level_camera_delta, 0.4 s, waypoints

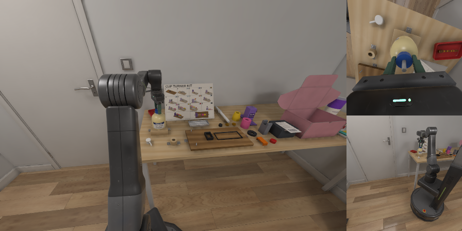R -102 375 686, 0 100 0, -47 0 88, 43. Head -34 31. Camera 1319, 0 51 86, 100 0 0

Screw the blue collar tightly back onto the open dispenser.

R500500499500504500513 E496500
